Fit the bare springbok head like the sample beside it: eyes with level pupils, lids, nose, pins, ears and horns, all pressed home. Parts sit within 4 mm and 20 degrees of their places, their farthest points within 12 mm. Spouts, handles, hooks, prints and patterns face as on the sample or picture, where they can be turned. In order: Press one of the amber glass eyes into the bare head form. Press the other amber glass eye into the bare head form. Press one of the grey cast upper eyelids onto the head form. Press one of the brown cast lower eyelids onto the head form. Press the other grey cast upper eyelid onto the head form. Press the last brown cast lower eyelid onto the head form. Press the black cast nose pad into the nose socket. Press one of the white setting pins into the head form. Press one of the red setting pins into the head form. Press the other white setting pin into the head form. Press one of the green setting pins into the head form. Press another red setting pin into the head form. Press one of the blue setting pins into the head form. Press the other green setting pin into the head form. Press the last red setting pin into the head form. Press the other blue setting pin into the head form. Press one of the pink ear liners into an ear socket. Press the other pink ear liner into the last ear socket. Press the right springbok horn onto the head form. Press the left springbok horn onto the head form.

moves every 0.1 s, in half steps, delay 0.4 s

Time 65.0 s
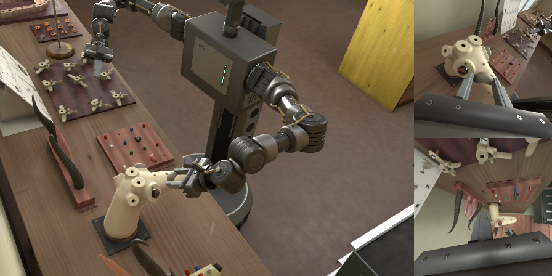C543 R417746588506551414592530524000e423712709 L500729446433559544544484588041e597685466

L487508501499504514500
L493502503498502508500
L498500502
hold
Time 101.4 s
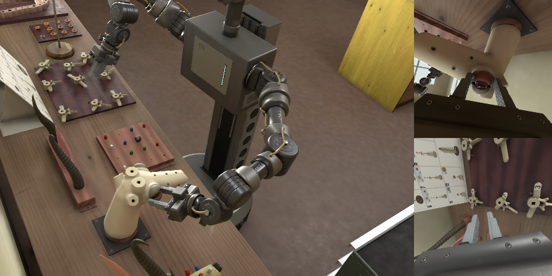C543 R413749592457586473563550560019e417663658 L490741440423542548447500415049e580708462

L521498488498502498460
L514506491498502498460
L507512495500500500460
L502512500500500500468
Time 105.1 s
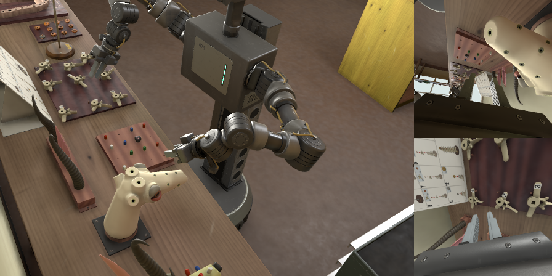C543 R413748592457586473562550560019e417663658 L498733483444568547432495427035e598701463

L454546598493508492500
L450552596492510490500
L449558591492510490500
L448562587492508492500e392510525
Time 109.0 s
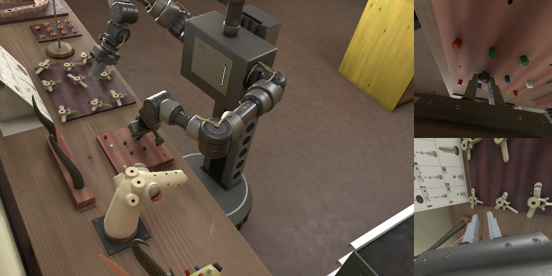C543 R413749592457586473562550560019e417663658 L465779543474588539416499446023e532712479

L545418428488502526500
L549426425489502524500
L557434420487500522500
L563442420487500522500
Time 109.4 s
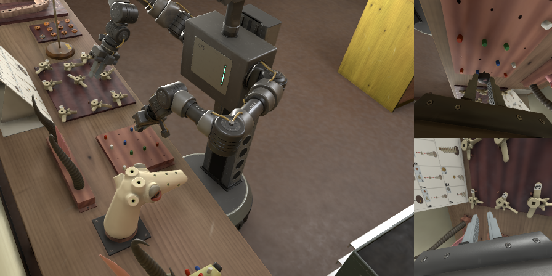C543 R413749592457586473562550560019e417663658 L468762536460585534417482447023e542704474

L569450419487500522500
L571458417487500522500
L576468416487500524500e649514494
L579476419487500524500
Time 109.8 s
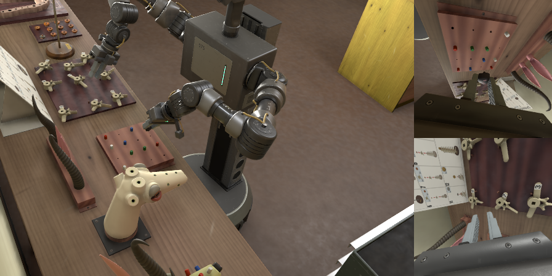C543 R413749592457586473562550560019e417663658 L477747522446580527421464450023e563697466

L581486420485500523500
L584496418483498523500
L582510418482498525500
L577522421480498526500
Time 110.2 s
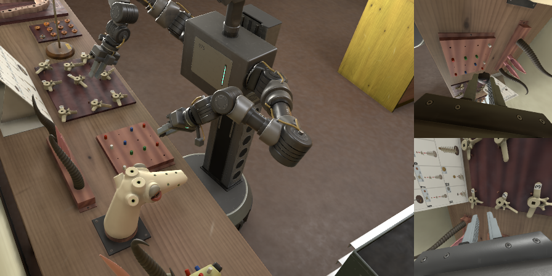C543 R413749592457586473562550560019e417663658 L491738505434573520428447454022e590698463

L561532427479496528500
L542536438479496528500
L518532455481496522500
L501524469484496517500
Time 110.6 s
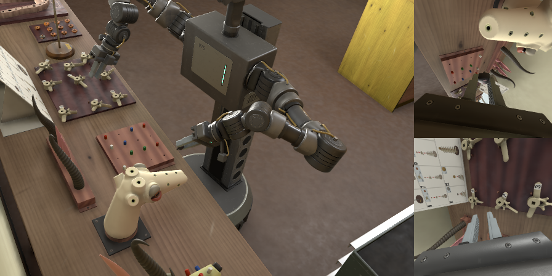C543 R413749592457586473562550560019e417663658 L508737489423563512438432461022e620705468

L493514484490496510500
L495508493497498505500
hold
hold
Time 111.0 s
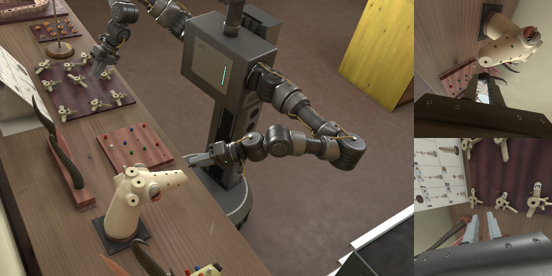C543 R413748592457586473562550560019e417663658 L517742478414550503451418469022e640712478

hold
L498500500
hold
L496502499500502500500
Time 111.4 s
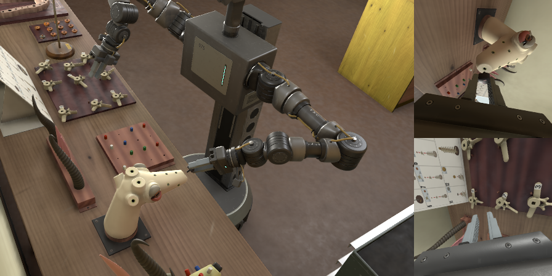C543 R413749592457586473562550560019e417663658 L516745474410545499457414473022e641712479

L493506496500504500500
L489508495
L487508493
L487508493
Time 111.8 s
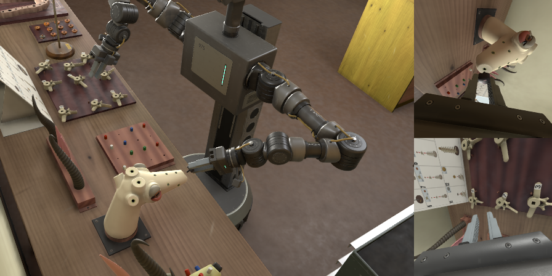C543 R413749592457586473562550560019e417663658 L516745474410545499457414473022e641712479

L486510491
L484510490
L484512488500498500500
L484512488
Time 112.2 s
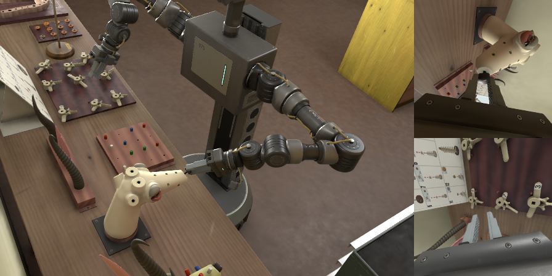C543 R413749592457586473562550560019e417663658 L514747473411545500457414473023e639713477

L481516484500494498500
L479518483
L477518483
R493506494
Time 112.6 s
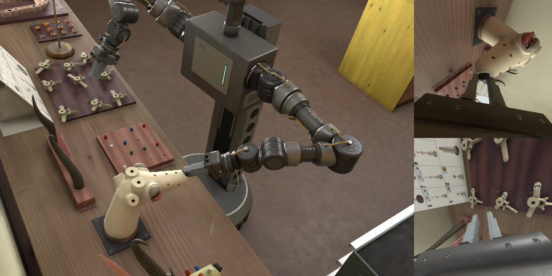C543 R414748592457586473562551560019e417663658 L512748472410544500457414474022e637714476

hold
hold
hold
hold
L488508491500498500500
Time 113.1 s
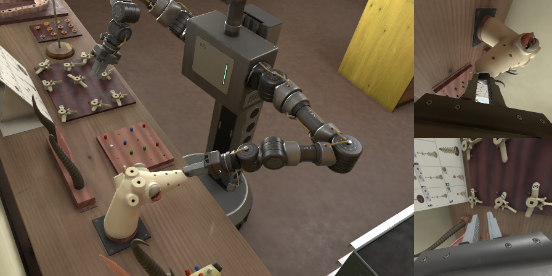C543 R414748593456586472562551560019e417663658 L512748472410544499457413473022e636714476

R492504492 L498500500500500500500
L500498502
hold
R502498500 L498498502
R500500500
hold
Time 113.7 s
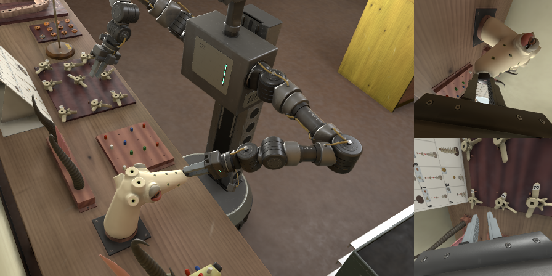C543 R413749592457586473562550560019e417663659 L512748472410544500457414474022e637714476

L500498502500500500510
hold
L500498502
L500498502500502500500
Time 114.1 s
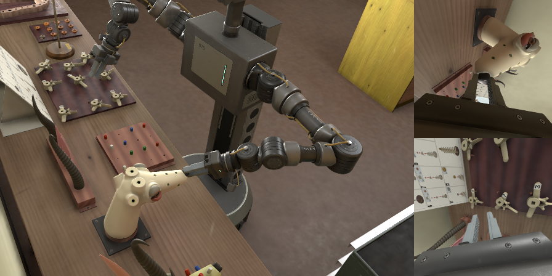C543 R413748592457586473562550560019e417663658 L512748472410544499457414474022e637714476

hold
hold
L504498501
L511494506
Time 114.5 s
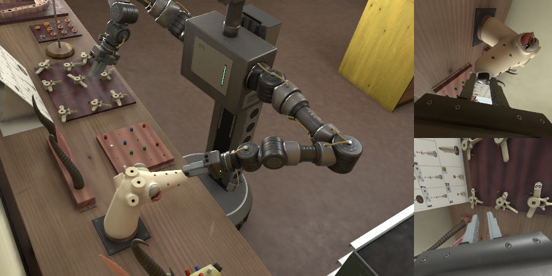C543 R413749592457586473562550560019e417663658 L512748472410544499457413474032e637714476

L519484515501500496500
L527474524505500489500
L521468533511500480489
L502468539515500470500
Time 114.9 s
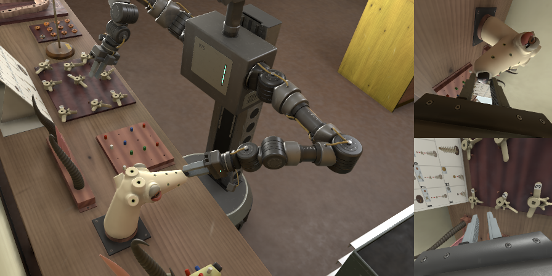C543 R413749592457586473562550560019e417663658 L512748472410544500457414474032e637714476

L472474543516500465500e406468451
L443480545516498463500e366452440
L420492546514498462500e339448440
L408504545514498464500e324450455
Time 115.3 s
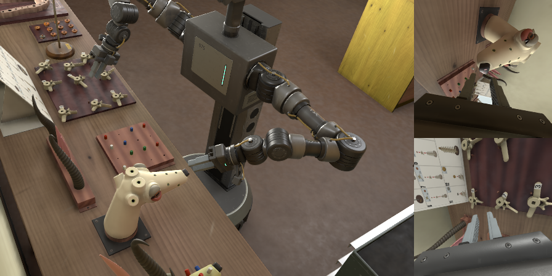C543 R413748592457586473562550560019e417663658 L517743477414550502452417471030e639712477

L400516544512496466500
L399528539511496468500
L400538535509496469500
L405546532508496471500
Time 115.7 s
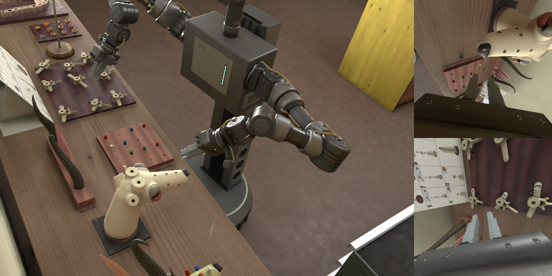C543 R413749592457586473562550560019e417663658 L508739485428569507434435463021e617704467

L407554531508496473500e356492523
L410562529508496473500e368484532
L417568525508496473500e374484542
L421574522506494471500e375502548
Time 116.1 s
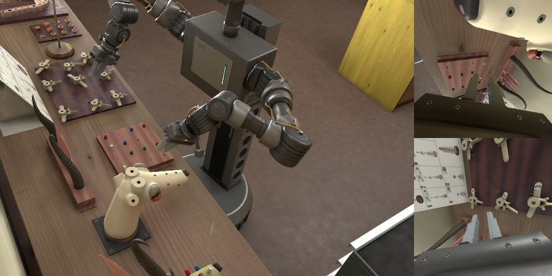C543 R413749592457586473562550560019e417663658 L488744493445582512422454456021e583697463

L430578519506494471500e380518553
L443582518506494471500e386514561
L458572513504496472500e405504561
L476554507503496478500
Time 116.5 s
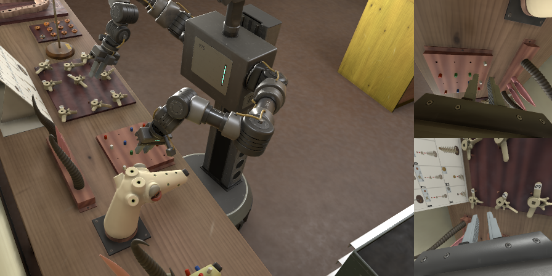C543 R413749592457586473562550560019e417663658 L470756498461591516416473452021e555695469

L489534502501496486500
R502498500 L498520500502498492500
hold
hold
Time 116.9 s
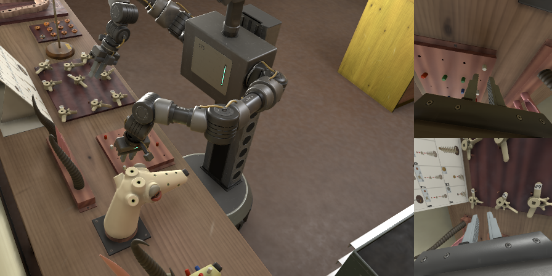C543 R413749592457586473562550560019e417663658 L458772502480596519415493448021e533697480

hold
L502510500
L502520498
L502528498498498498500
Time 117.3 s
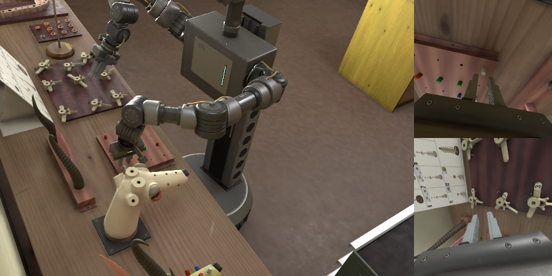C543 R413749592457586473562550560019e417663658 L457776502487597520415500447021e527698485

L502526498
L502520500500500500500
L502512500
L500506500
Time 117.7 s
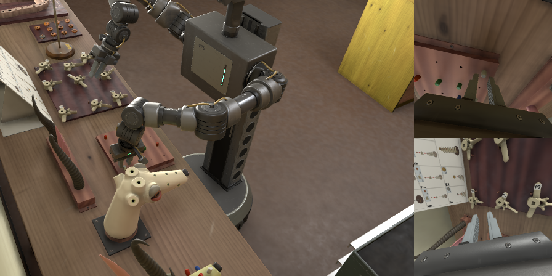C543 R413749592457586473562550560019e417663658 L457779502487597520415500447021e527700484

hold
hold
L500498500500500500478
hold
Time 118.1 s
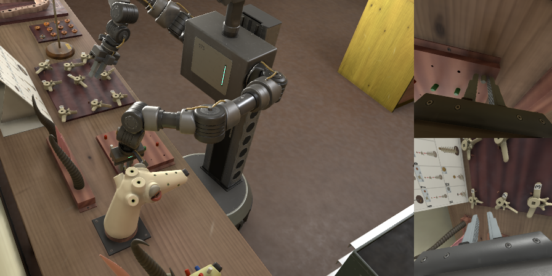C543 R413749592457586473562550560019e417663658 L458783502487597520415500447021e526702484

hold
hold
hold
L502488500
L502474500
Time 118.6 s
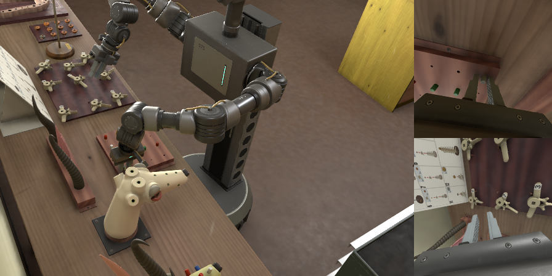C543 R413749592457586473562550560019e417663658 L457783502487597520415500447013e526703484

L502454500
L502440498500500502500e510452500
L511416486497500505500e528426494
L524400473494500509500
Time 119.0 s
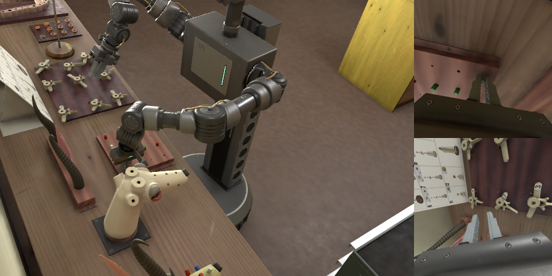C543 R413749592457586473562550560019e417663658 L457782502487597520415500447010e526702484

L538394457494500511500
L547400447494500509500e573432475
L553404438494500509500e578426480
L555408436494500509500e582434483
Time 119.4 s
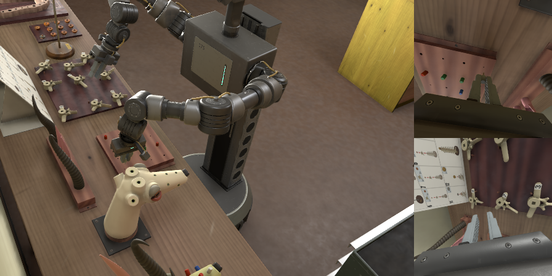C543 R413749592457586473562550560019e417663658 L459768500485597519415497447010e529693484

L558414433496500509500e581446485
L559418427496500507500e579444493
L562424424494500507500e579448497
L560430421494500509500e575460496
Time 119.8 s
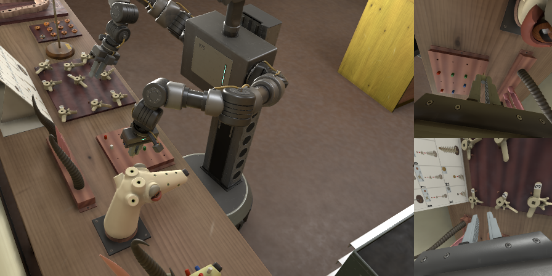C543 R413748592457586473562550560019e417663658 L467751491479597515416490447010e543679479

L561442417492500510500
L555456416491500512500
L539484427491500512500
L522512446494500511500
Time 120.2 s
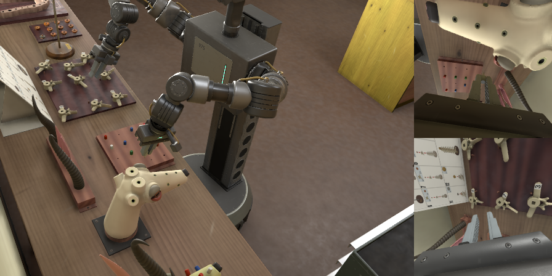C543 R413749592457586473562550560019e417663658 L480732475472595511417482447010e559668477

L506522471494500507500
L499516487
hold
hold
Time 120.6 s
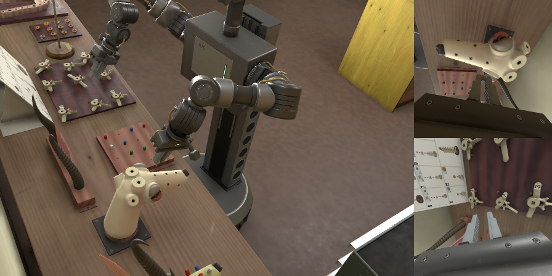C543 R413748592457586473562550560019e417663658 L489726460465593506419472449010e573666475

hold
hold
hold
L500500500
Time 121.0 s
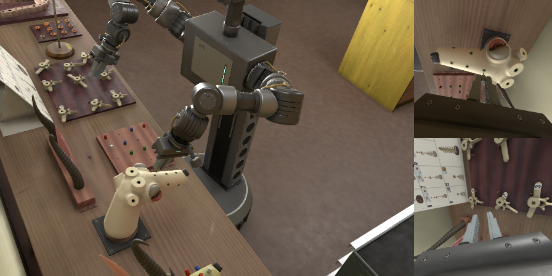C543 R413749592457586473562550560019e417663658 L489729458463593504419470449010e575668473

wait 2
L498506498
L497512495
L497514495498498502500
L497514497
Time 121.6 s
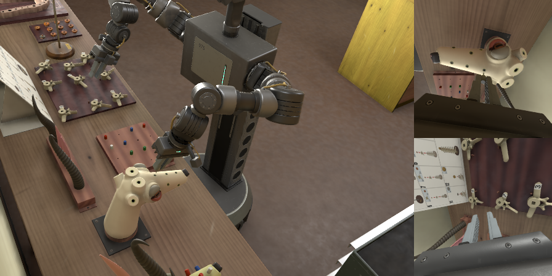C543 R413749592457586473562550560019e417663658 L489729458463593504419470449010e575668473

L495520497
L495526497
L495528497500500498500
L497524497
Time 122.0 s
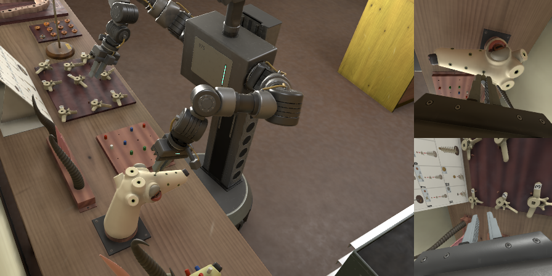C543 R413749592457586473562550560019e417663658 L489730457462593504420469449010e575669473

L498524498
L500524498
L501526496501500496500
hold
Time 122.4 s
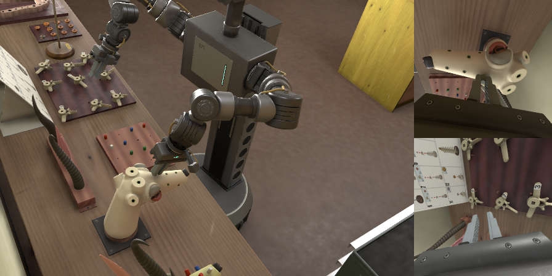C543 R413748592457586473562550560019e417663658 L488734456462592503420468449010e574671472

hold
L500512498500500498500
L500502500500500500500
L500498500
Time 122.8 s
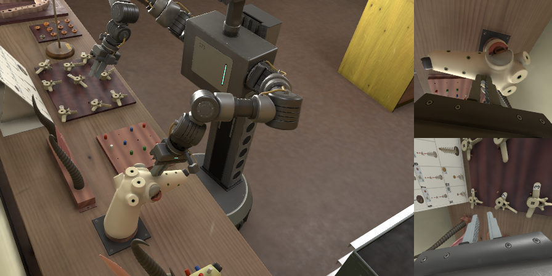C543 R413748592457586473562551560019e417663658 L488734456461592502420468449010e574672471

hold
hold
hold
L500498502500500502500
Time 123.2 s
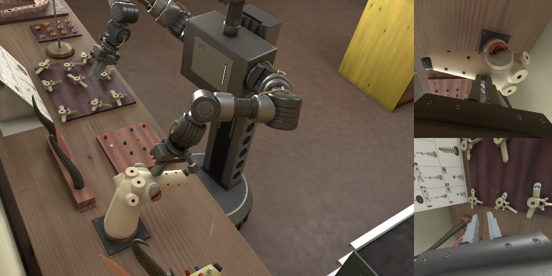C543 R413749592457586473562550560019e417663658 L488734456461592502420468449010e575672471

hold
hold
hold
L500498500500500500510
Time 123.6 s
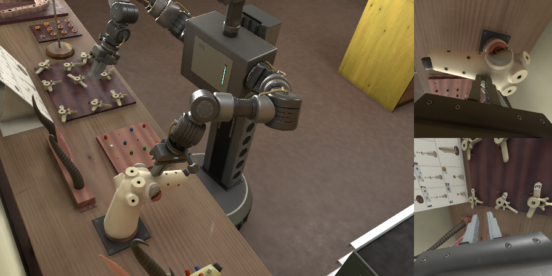C543 R413748592457586473562550560019e417663658 L488734456462592502420468449010e575672471

L500498500500500500509
hold
hold
L502496500
L505486503
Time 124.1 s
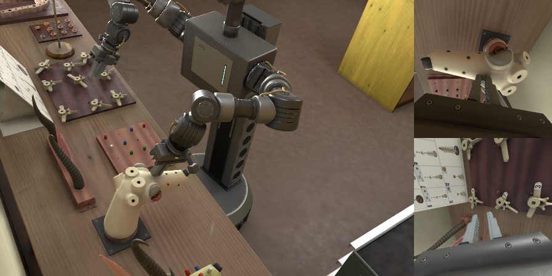C543 R413749592457586473562550560019e417663658 L488734456461592502420468449010e575672471

L510470512502498498500
L515452526505494497500e507466516
L513454552508490493503
L508478584510488492500
L503508605510488490500
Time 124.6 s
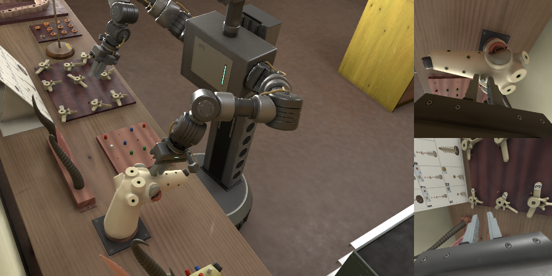C543 R413749592457586473562550560019e417663658 L488733456461592502420468449019e575671472

L499530608510488492500
L495542605508490492500
L493550605508490493500e471510500
L491552605508492493500
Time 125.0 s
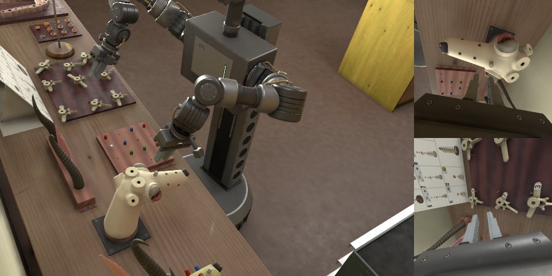C543 R413748592457586473562550560019e417663658 L490726466464593504422473443022e576666474

L492556603508492493500
L491558598508492493500
L489564596507492495500
L489566596505492495500
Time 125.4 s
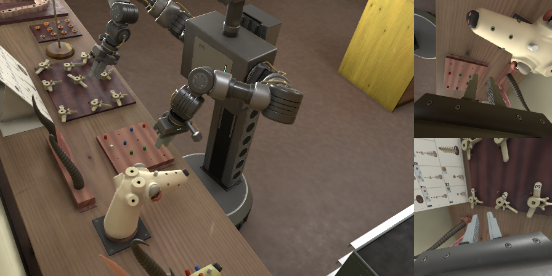C543 R413749592457586473562550560019e417663658 L490733487469595507426480436022e573668474

L489568594506492493500e427522515
L490570590506492493500e424526518
L491576588508492493500e421534522
L493580580508490493500
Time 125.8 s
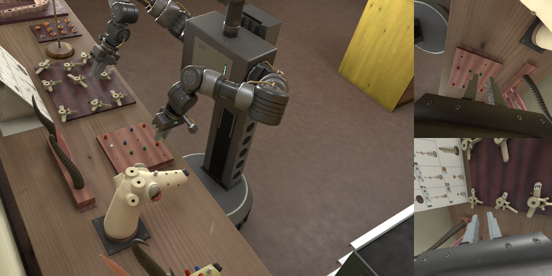C543 R413749592457586473562550560019e417663658 L488745507472596509429486431022e563671474

L493580570508490493500
L495574552506490493500
L497560534506492493500
L498542518505494495500
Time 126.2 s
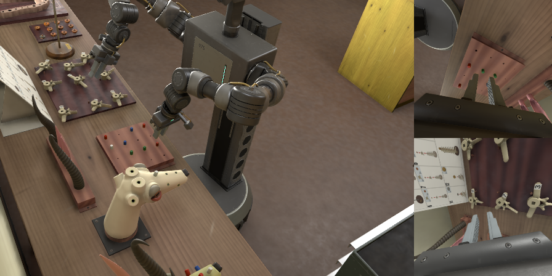C543 R413749592457586473562550560019e417663658 L486757523475596511432491427022e547677478

L500524508
L502510502
hold
L500500500
